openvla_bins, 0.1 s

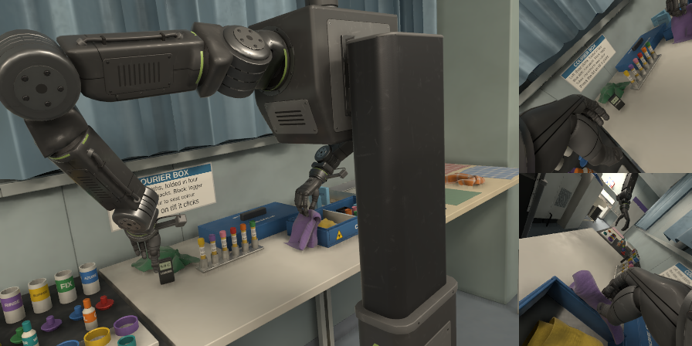R 162 131 1258, -1 99 10, -80 5 -60, 0, tips 13 36 102, 17 50 105, 3 49 104, -10 45 103, -23 46 92. L -233 195 855, 6 93 35, 29 32 -90, 45, tips 12 -10 104, 18 -68 105, 3 -68 105, -11 -69 102, -23 -71 92. Base. Camera 473, -10 -98 -19

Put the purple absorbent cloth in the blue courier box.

134 127 132 130 128 127 0 128 128 128 128 128 128 128 128 128 128 128 128 128 128 128 128 128 128 128 128 128 144 128 128 128 128 128 128 128 128 128 128 128 128 128 128 128 128 128 128
